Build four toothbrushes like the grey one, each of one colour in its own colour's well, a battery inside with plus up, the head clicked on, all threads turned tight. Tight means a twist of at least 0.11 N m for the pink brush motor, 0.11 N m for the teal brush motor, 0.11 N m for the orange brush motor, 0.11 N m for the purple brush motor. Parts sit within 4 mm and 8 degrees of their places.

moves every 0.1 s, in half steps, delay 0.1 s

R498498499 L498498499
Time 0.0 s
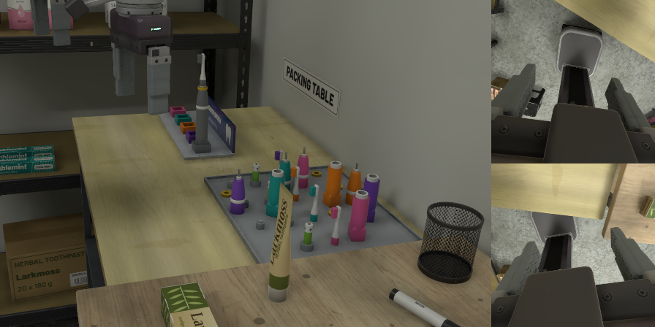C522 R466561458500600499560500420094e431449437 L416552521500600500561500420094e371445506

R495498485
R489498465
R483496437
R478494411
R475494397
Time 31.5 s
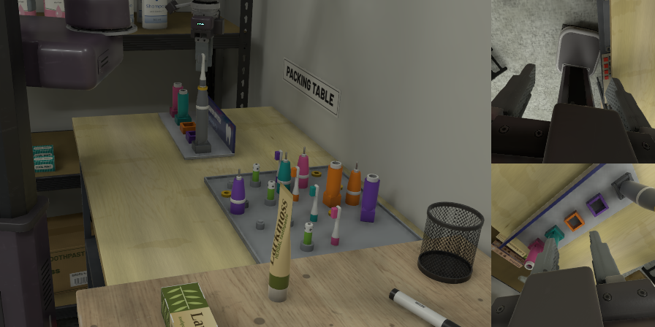C522 R482585609500600501488501401043e464470575 L368552599500600500600500497094e351445554

R569510409498486499500
R569510406498486499500
R569510406498486499500
R568510408498484499500
R569510406499484497500
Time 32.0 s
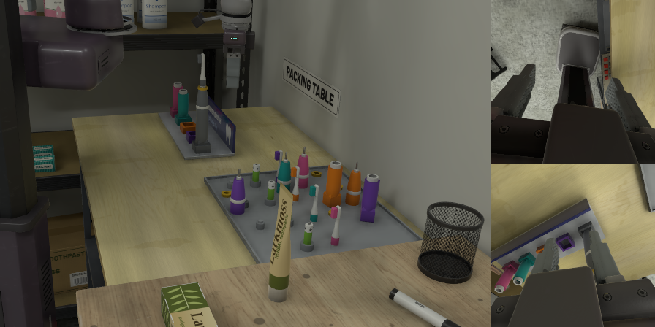C522 R500588585499600501501501400043e477470563 L368552599500600500600500497094e351445554

R569510406498486496500
R568510408497486498500
R568510408498486499500
R569510406499486497500
R568510408498486496500
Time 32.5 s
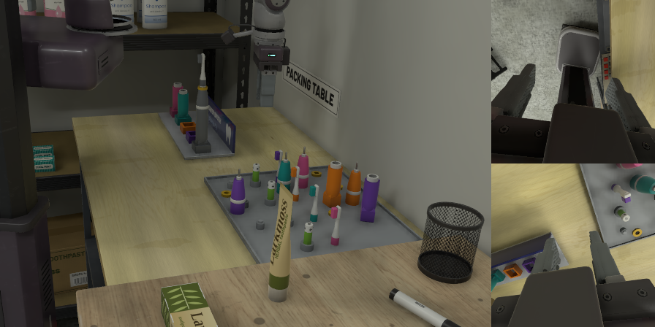C522 R519591562499600501515501401043e490473549 L368552599500600500600500497094e351445554

R568510408497484498500
R568510408498484499500
R568512408498486499500
R568512408498488499500
R567516410498488499500
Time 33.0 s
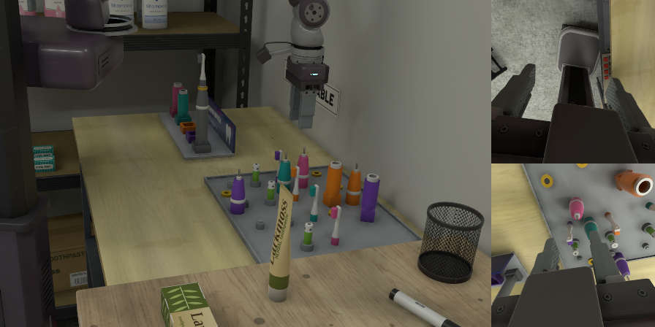C522 R537594538499600501528501404043e500479534 L368552599500600500600500497094e351445554

R566520411499488497500
R552526429499488497500
R532534454497488498500
R514530478497490498500
R504514493
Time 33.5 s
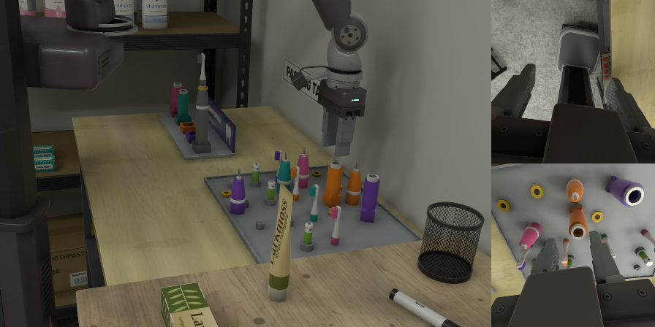C522 R551600520499600501538501407043e508491522 L368552599500600500600500497094e351445554

hold
hold
hold
R497512498
R497528498
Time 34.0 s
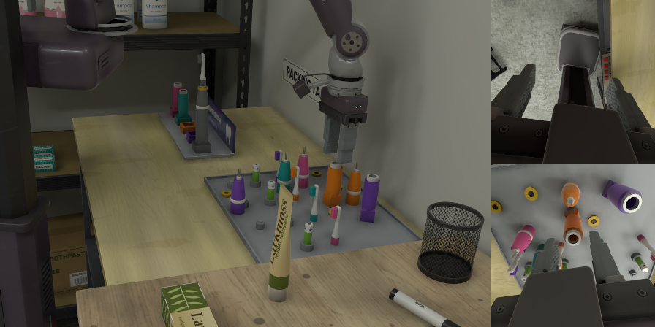C522 R553603518500600500541500409043e508493522 L368552599500600500600500497094e351445554

R497540498
R497542501
R497532501
R498518499
R496508500
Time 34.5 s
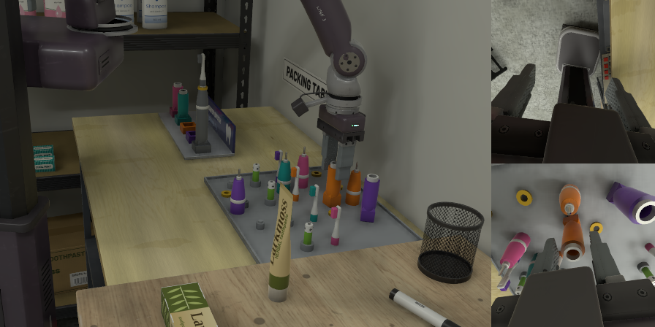C522 R553612518500600500541500409043e511500521 L368552599500600500600500497094e351445554

hold
hold
R500498500500500500460
R500498500500500500460
R498498499500500500460
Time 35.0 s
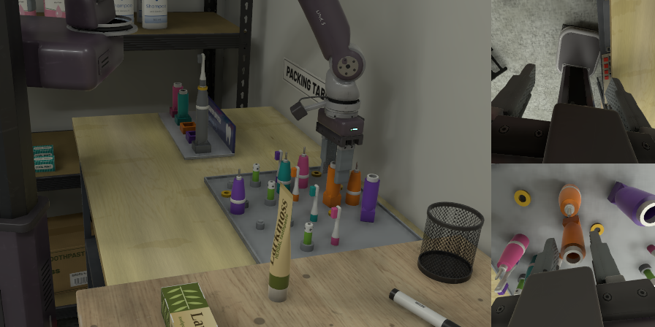C522 R552614518500600500541500409043e511501521 L368552599500600500600500497094e351445554

hold
R497494501
R497474501
R498450499
R498422499500502500500
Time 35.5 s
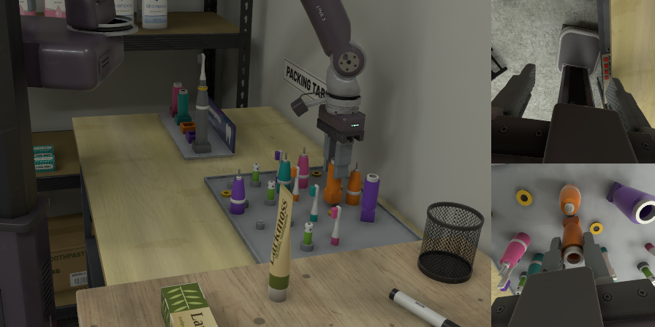C522 R553610518500600500541500409028e510499521 L368552599500600500600500497094e351445554

R497402501
R495394504502502501500
R490396512502504501500
R469422537
R447454561499502502500
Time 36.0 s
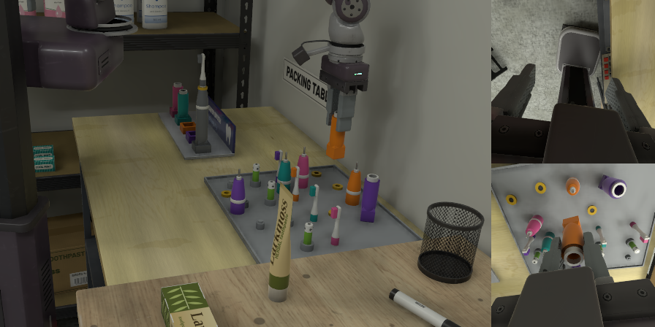C522 R551585520501600500538500408028e503481522 L368552599500600500600500497094e351445554

R433480576499502502500
R429492583502504501500
R428498584502504501500
R428500584
R429502583502502501500
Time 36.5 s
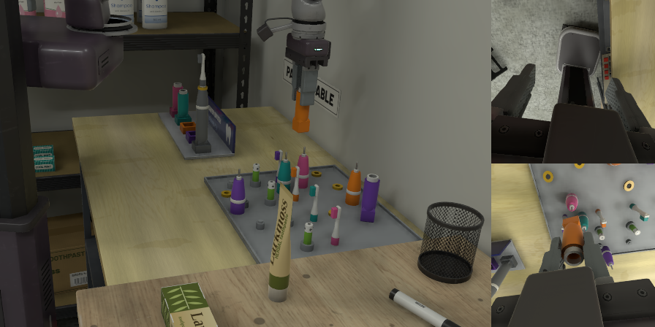C522 R533582541501600499536499407028e493470534 L368552599500600500600500497094e351445554

R429500583502502501500
R426500583502504501500
R426500583
R427500582
R426500583502502501500
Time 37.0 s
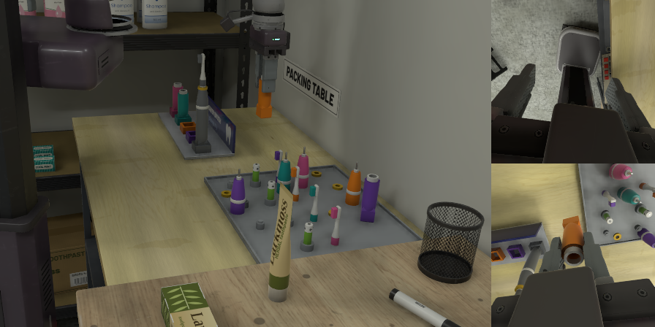C522 R515582562501600499534499406028e483466547 L368552599500600500600500497094e351445554

R426500583
R426500583502504504500
R426500583
R426500583502502501500
R426500583502502501500
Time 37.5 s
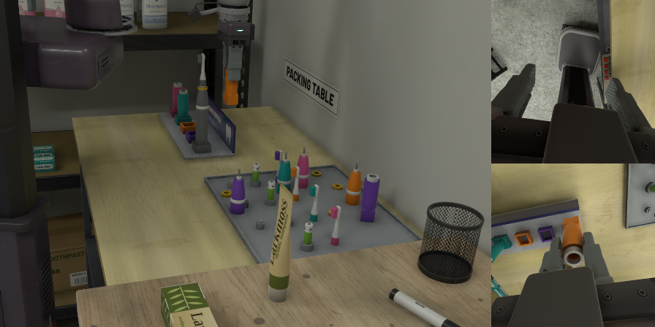C522 R496583584500600499532499405028e473465560 L368552599500600500600500497094e351445554

R426500583
R426500583503502502500
R427504582502504501500
R431520575502504501500
R440542564
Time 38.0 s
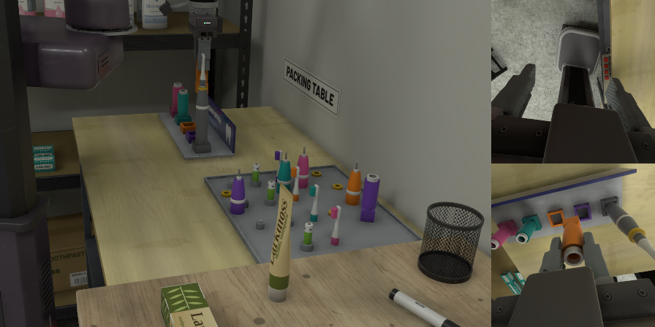C522 R477584606501600499529499404028e462467573 L368552599500600500600500497094e351445554

R464570539502502501500
R484588514502504501500
R496580502
R499556497
R499528497
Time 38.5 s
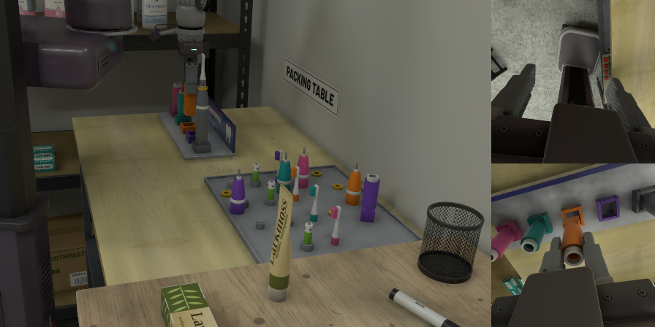C522 R471601614500600499527499404028e460482585 L368552599500600500600500497094e351445554

hold
hold
hold
R497504498
R495512497
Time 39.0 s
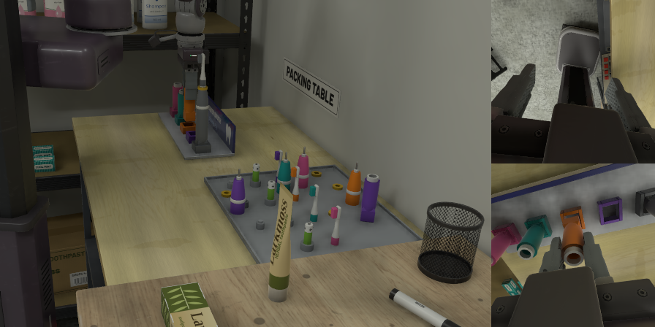C522 R471605614500600500527500404028e461484587 L368552599500600500600500497094e351445554

R497514498
R499516497
R499520497
R498522496
R498520496
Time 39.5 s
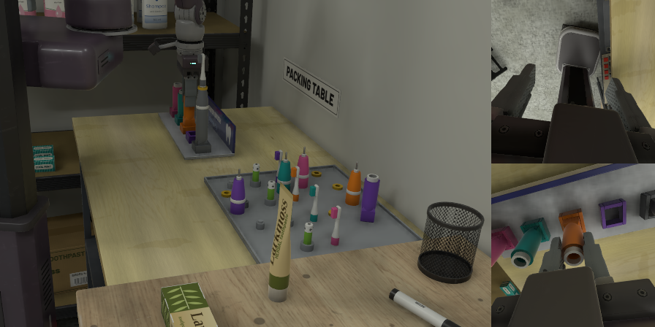C522 R471610613500600499527500404028e461488588 L368552599500600500600500497094e351445554

R498516499
R498510499
hold
hold
hold
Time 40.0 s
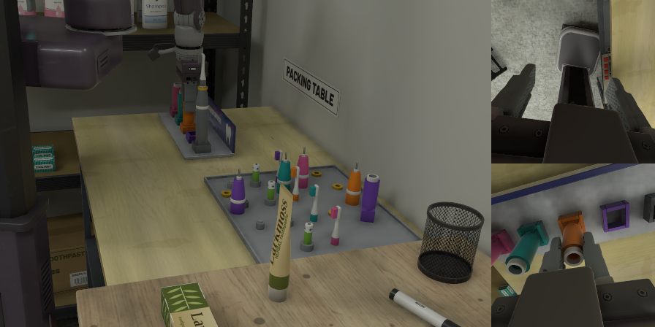C522 R470613613500600500527500404028e462491590 L368552599500600500600500497094e351445554

R499502497500500500515
hold
hold
hold
hold
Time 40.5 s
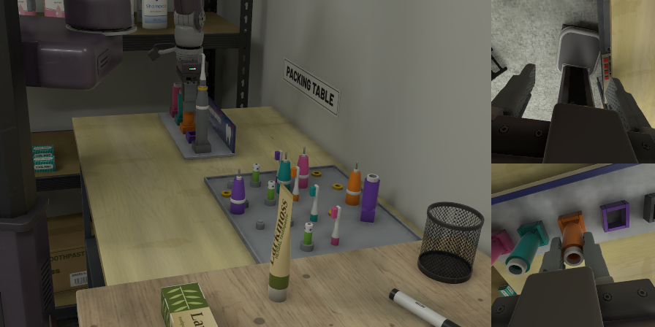C522 R470613613500600499527499404028e462491590 L368552599500600500600500497094e351445554

hold
R498494499
R498472499
R499446497502498501500
R503416495502494501500
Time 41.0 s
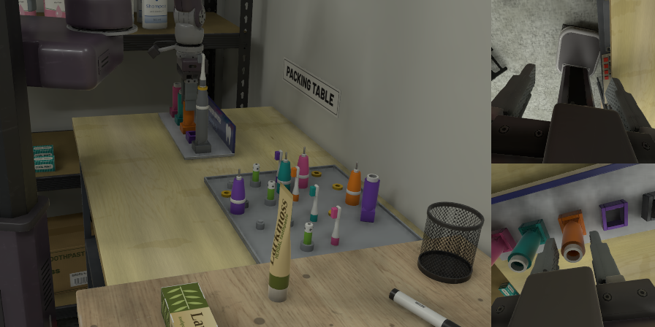C522 R471611613500600500527499404043e461490589 L368552599500600500600500497094e351445554

R509398486500490500500
R525400468498488499500
R543416451498488499500
R560446431499490502500
R570476419497490501500
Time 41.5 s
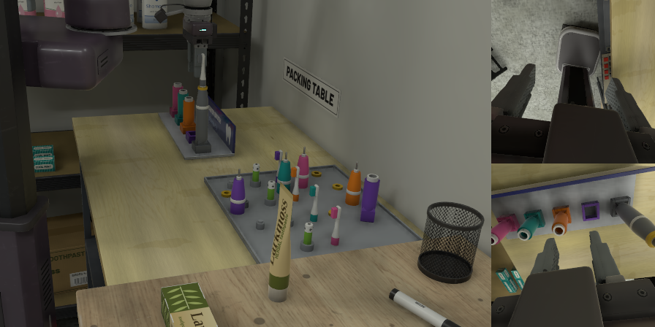C522 R477586606500600501536501407043e461470576 L368552599500600500600500497094e351445554

R576496413498490499500
R577508412498490499500
R577512409498492499500
R577512409498492499500
R576512411499492497500
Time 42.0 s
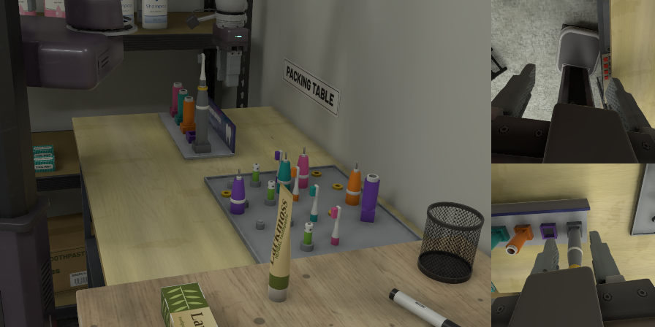C522 R497587584499600501544501410043e474468563 L368552599500600500600500497094e351445554

R576512411498490496500
R576512411497490498500
R574512410498492499500
R576512411499492497500
R576514411498492496500
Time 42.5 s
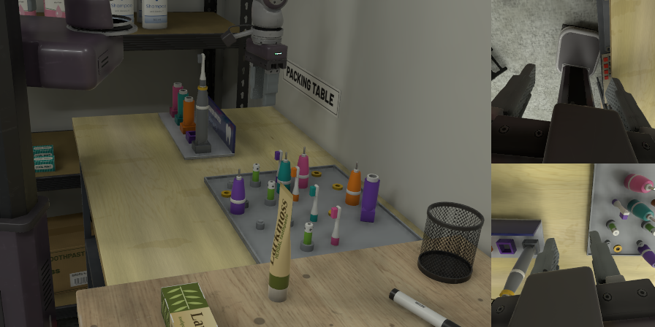C522 R518590561499600501551501414043e487471549 L368552599500600500600500497094e351445554

R574514410497492498500
R574512410498492499500
R575512412498492499500
R575512412498490499500
R575512412499490497500
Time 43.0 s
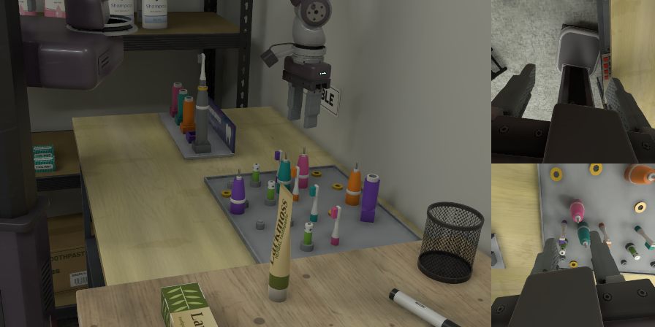C522 R538594538499600501558501418043e499479535 L368552599500600500600500497094e351445554

R575512412499492497500
R575512412497492498500
R575514412497492498500
R572516413499494497500
R569518418499494497500
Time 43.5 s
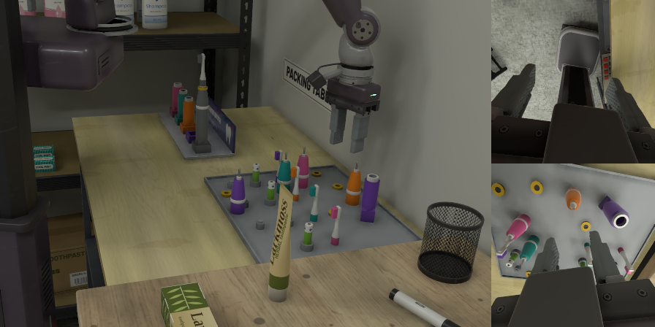C522 R558598515499600500564501423043e508491521 L368552599500600500600500497094e351445554

R550524439498492499500
R531526463498492499500
R512516481
hold
R498500499
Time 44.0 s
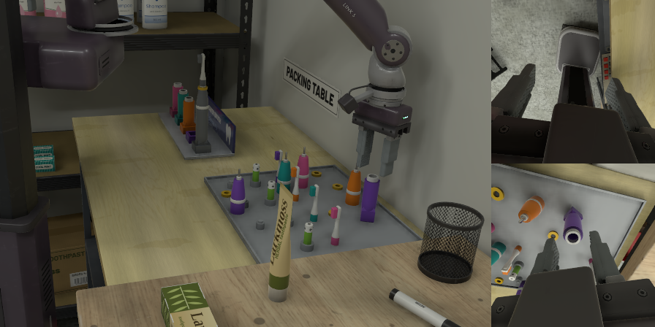C522 R568603504499600500568501426043e513505513 L368552599500600500600500497094e351445554

hold
R499502502
R499512502
R497526501
R497540501
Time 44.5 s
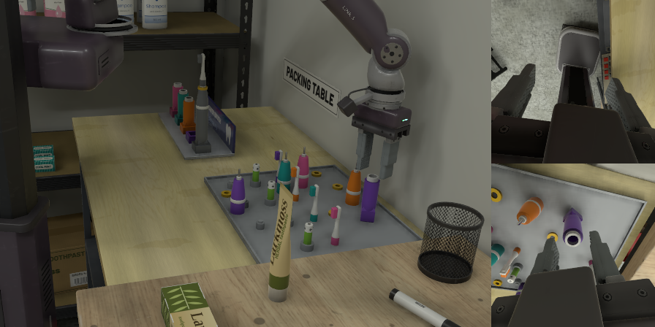C522 R568605504500600500568500426043e513506514 L368552599500600500600500497094e351445554

R497544501
R497532501
R497520501
hold
hold
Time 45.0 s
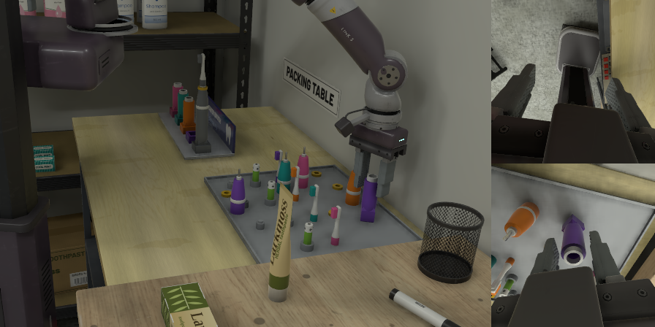C522 R568614504499600500568500426043e514514513 L368552599500600500600500497094e351445554

hold
R498498499500500500460
R498498499500500500460
R497498501500500500472
R497498501
R497494501
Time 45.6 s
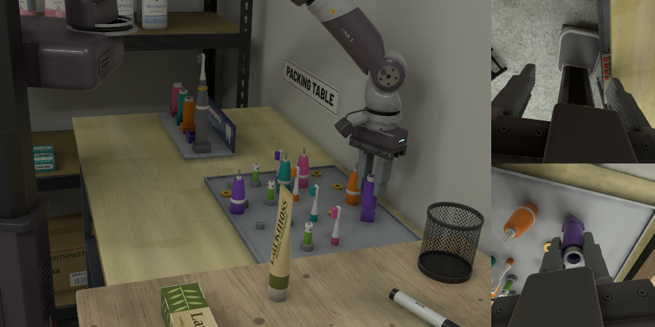C522 R568614504500600500568500426027e514514513 L368552599500600500600500497094e351445554

R497474501
R500446500501498498500
R498416499500496500500
R497396501500494500500
R497386501500492500500
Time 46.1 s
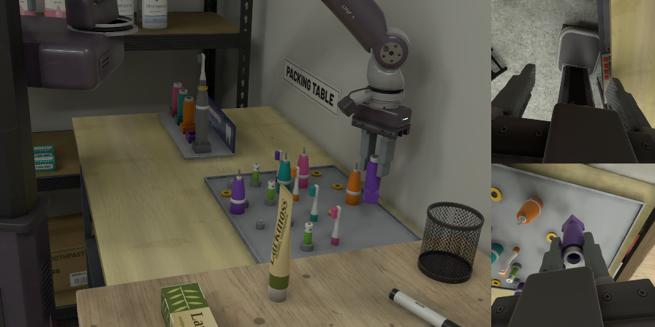C522 R568601504500600500569500428027e513506513 L368552599500600500600500497094e351445554

R497388501500492500500
R496410502
R494434506501496503500
R494448506e495462504 Le500498500
R494450506500496500500e498454503 Le502500501
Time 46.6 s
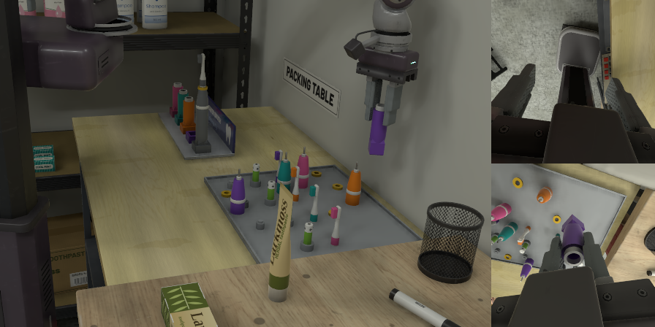C522 R568579505500600500572500431027e508489515 L368552599500600500600500497094e351445554

R476452523500494500500e484442514 Le500502500
R449454551500494500500
R429458571500494500500
R419468579499494502500
R418476581501494503500
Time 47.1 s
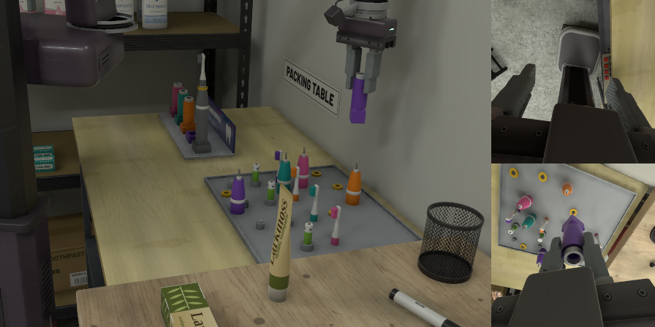C522 R557566516501600500576499435027e501471520 L368552599500600500600500497094e351445554

R421480580501492503500
R421480580501492503500
R418478581502494501500
R418478581502494501500
R418478581501494503500
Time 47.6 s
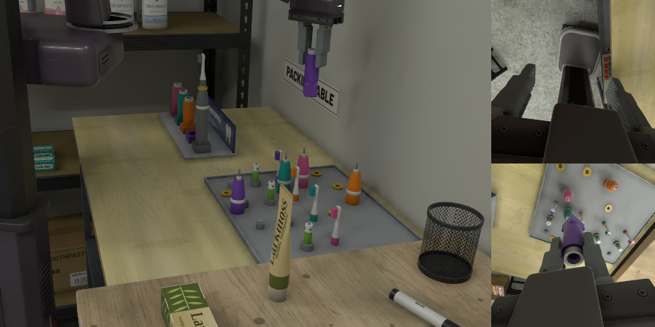C522 R536561537501600499580498440027e487457531 L368552599500600500600500497094e351445554

R420478582502494504500
R420478582503494502500
R418478581502492501500
R418478581502492501500
R418478581502494501500
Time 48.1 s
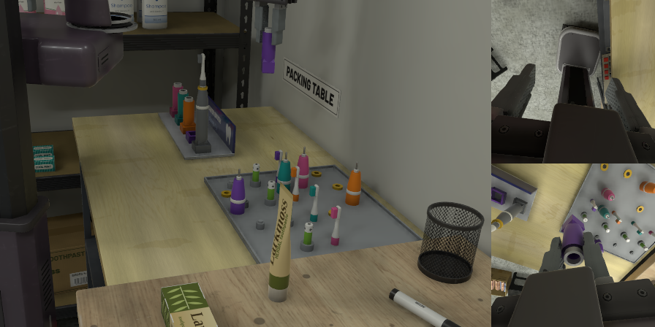C522 R515556559501600499584499446027e472449540 L368552599500600500600500497094e351445554

R418478581501494503500
R418478581502494504500
R418478581503494502500
R418478581503492502500
R418480581501492503500
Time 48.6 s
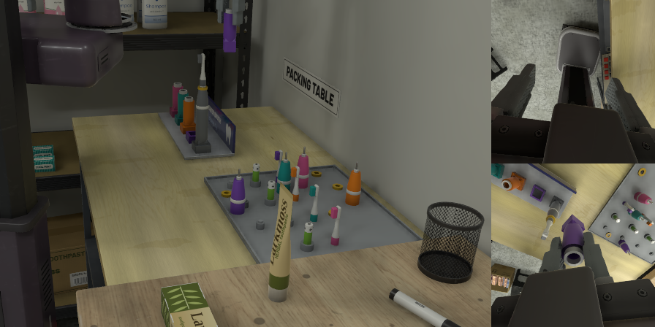C522 R494550580501600499587499451027e459445546 L368552599500600500600500497094e351445554

R420492577501492503500
R425512573502492501500
R445548553503492502500
R472584525503494502500
R493606507502494501500
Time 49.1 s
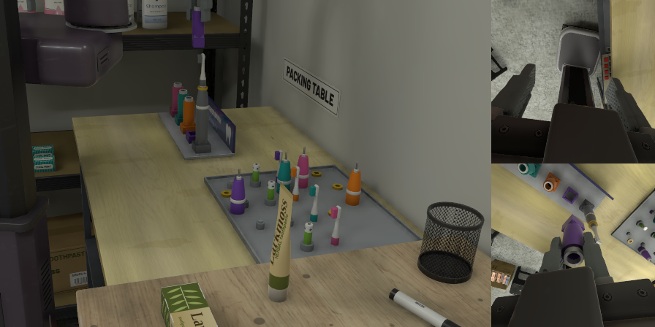C522 R477556597501600499590499457027e453447555 L368552599500600500600500497094e351445554

R500612500500494500500
R501614498501494498500
R500614496503494499500
R498612496503494499500
R498610496501494498500
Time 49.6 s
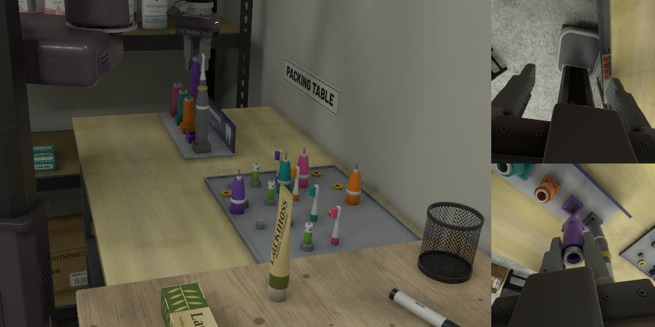C522 R476586598499600499593500463027e463462573 L368552599500600500600500497094e351445554

R498594496501494498500
R500572496501496498500
R500542496
R498516496
hold
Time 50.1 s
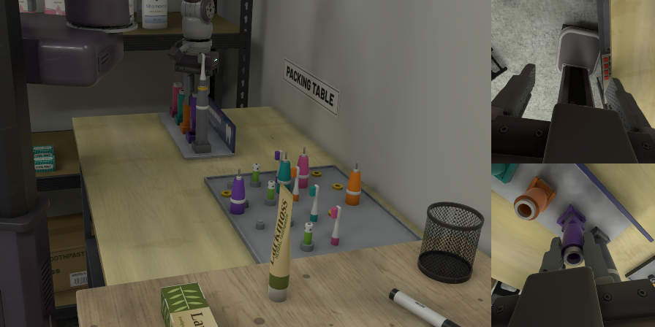C522 R477605597500600500594500466027e469480584 L368552599500600500600500497094e351445554

hold
R498500499
R496504500500498500500
R494510498
R497514498500498500500
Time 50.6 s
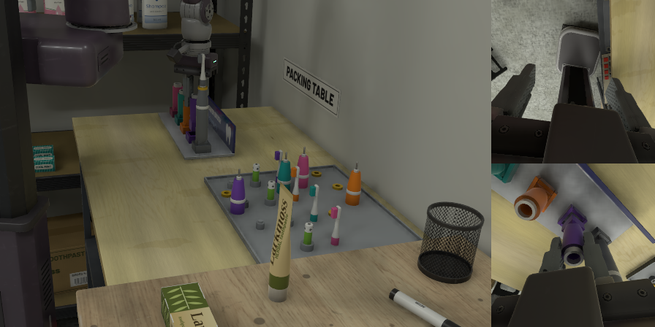C522 R476606598500600500594500467027e469481585 L368552599500600500600500497094e351445554

R498514496
R499518497
R498522499
R498522499
R498516499
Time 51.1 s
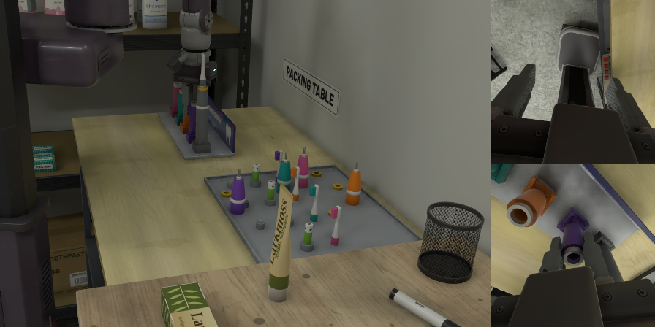C522 R476611597500600499595500467027e470485587 L368552599500600500600500497094e351445554

R499508497
hold
hold
hold
R498504499500500500515
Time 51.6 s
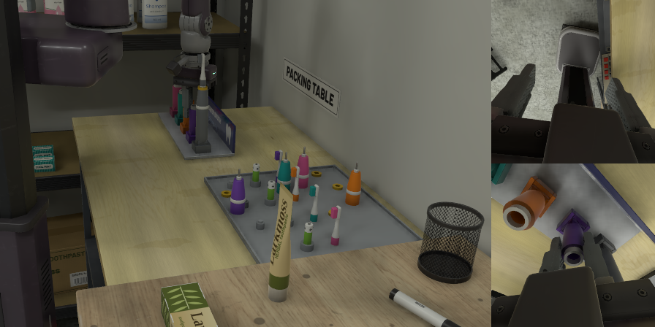C522 R476613597500600500595500467027e471487588 L368552599500600500600500497094e351445554

hold
hold
R499496497
R498492496
R499474497500504500500
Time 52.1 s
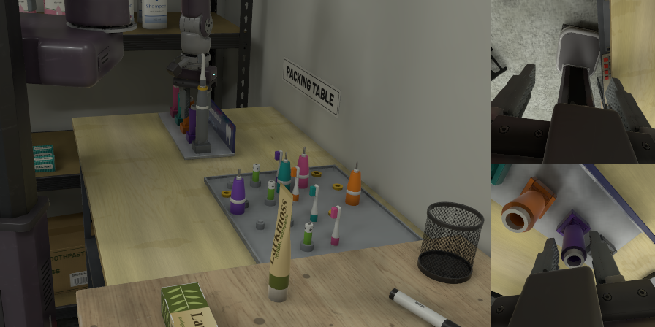C522 R476613597500600500595500467042e471488588 L368552599500600500600500497094e351445554

R498452499500506500500
R498424499500510500500
R498404499500514500500
R498392499500516500500
R498390499499516502500
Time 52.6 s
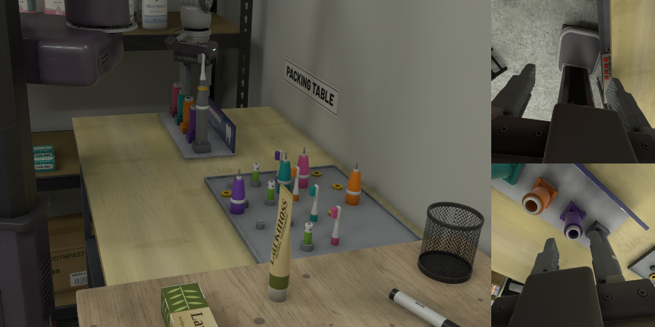C522 R476596597501600500591500459042e467474581 L368552599500600500600500497094e351445554

R498390499499516502500
R499394497499518502500
R506398487500518500500
R517410470500520500500
R535446441499520502500
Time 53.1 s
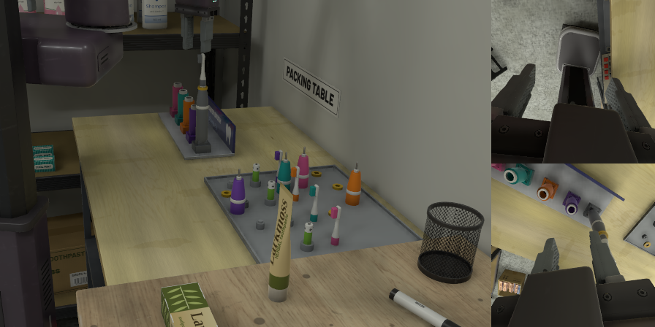C522 R477568596501600500584500445042e459454564 L368552599500600500600500497094e351445554

R551484419499518502500
R558504409498516499500
R559510407498518499500
R557512406498518499500
R557510406498516499484
